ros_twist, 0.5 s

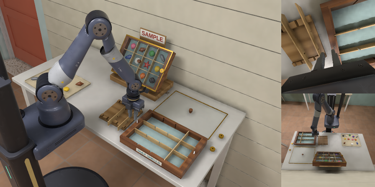R 364 -238 884, 0 -1 -100, 5 -100 1, 24. Base. Camera -460 -880 1840, 64 47 -61, 61 -79 3

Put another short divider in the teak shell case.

twist: {linear: {x: -0.007, y: 0.196, z: -0.003}, angular: {x: -0.01, y: -0.01, z: 0.03}}
gripper: {position: 0.024}
cmd_vel: {linear: {x: 0.000, y: 0.000}, angular: {z: 0.000}}
